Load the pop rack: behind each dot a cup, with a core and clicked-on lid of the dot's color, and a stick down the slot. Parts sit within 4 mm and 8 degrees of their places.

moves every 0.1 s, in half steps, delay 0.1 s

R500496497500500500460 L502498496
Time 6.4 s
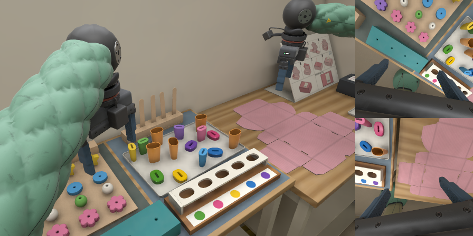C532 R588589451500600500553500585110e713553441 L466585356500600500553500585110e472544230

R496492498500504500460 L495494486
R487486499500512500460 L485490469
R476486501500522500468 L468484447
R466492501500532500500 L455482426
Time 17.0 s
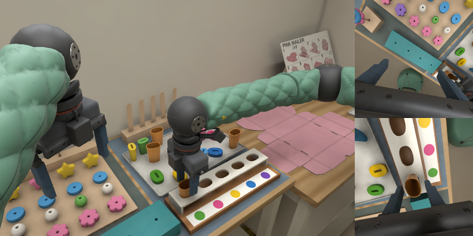C532 R505626373501600500555500416048e616579432 L455581339500600500553500585110e471543214

R487456522501504502500
R474460546500510500500
R462470570500514500500
R454482583500516500500
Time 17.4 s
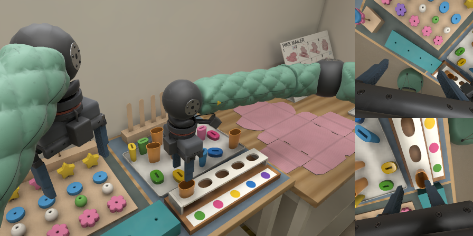C532 R501618380500600500551500414048e616575433 L455581339500600500553500585110e471543214

R449488592501518502500
R449496592501518502500
R450502591501518502500
R451508588500518500500
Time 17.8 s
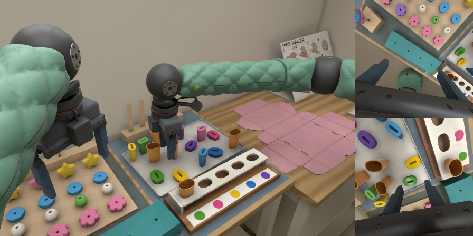C532 R491617399500600500540500408048e613573432 L455581339500600500553500585110e471543214

R451518588500516500500
R455526578501514502500
R469532555501512502500
R484530532
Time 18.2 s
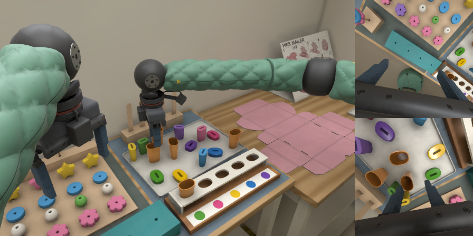C532 R481621417500600499529499404048e608573430 L455581339500600500553500585110e471543214

R496518511
hold
hold
hold
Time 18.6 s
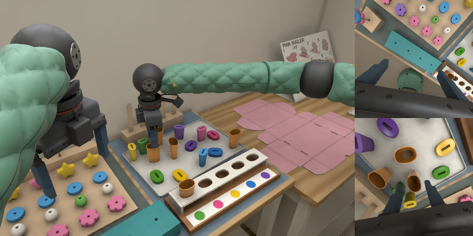C532 R479625420500600500527500404048e607574429 L455581339500600500553500585110e471543214

hold
hold
R500498497
hold
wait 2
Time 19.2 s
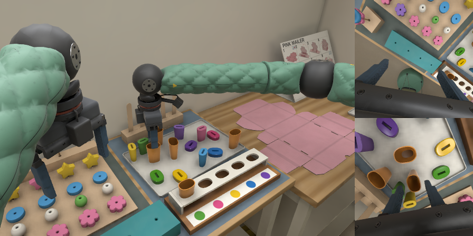C532 R479625419500600500527500404048e607574429 L455581339500600500553500585110e471543214

R502504496500496500500
R502512496501492502500
R503520498
R502520499500498500500
R502514499
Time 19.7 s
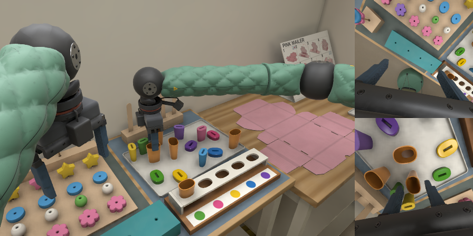C532 R479628419500600500531500405048e607575429 L455581339500600500553500585110e471543214

R500504497
R502498499
R503496498500500500480
hold
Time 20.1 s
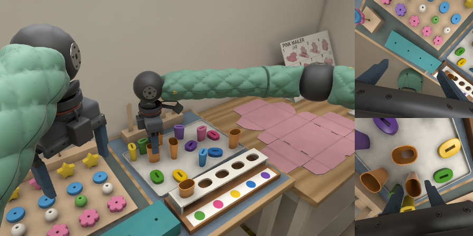C532 R479630419500600500531500405048e607576428 L455581339500600500553500585110e471543214

hold
hold
R500494497
R500478497
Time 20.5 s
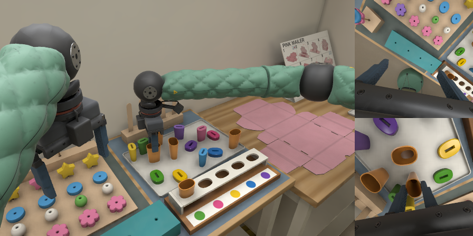C532 R479630419500600500531500405031e607576428 L455581339500600500553500585110e471543214

R505460496500498500495
R521446482501496502500
R542442462500492500500
R561448445500488500500
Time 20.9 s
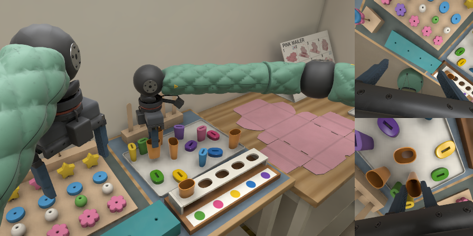C532 R481624418500600500532500405031e608574430 L455581339500600500553500585110e471543214

R570458433499486498500
R575470430499486498500
R575476427499486498500
R580482426499484498500
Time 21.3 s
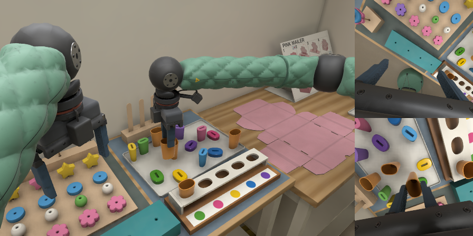C532 R494615405499600500541501409031e618572435 L455580339500600500553500585110e471543214

R578486427499484498500e531504512
R579494425499484498500e527504510
R573500431499486498500
R557512446499488498500
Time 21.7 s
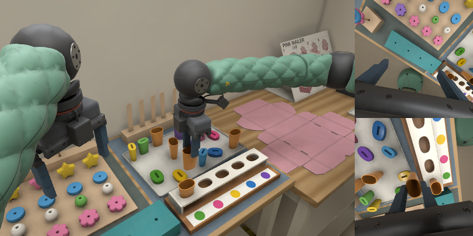C532 R510613390499600500551501414031e627571438 L455581339500600500553500585110e471543214

R538520464
R519516481500496500500
R505504494
hold
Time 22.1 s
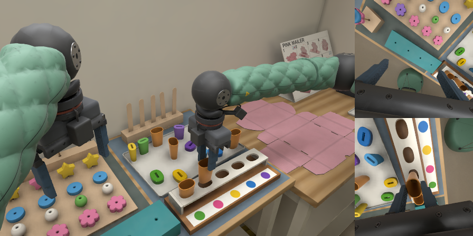C532 R519616382500600500556500417031e631573439 L455581339500600500553500585110e471543214

hold
R503504498
R503514498
R503530498
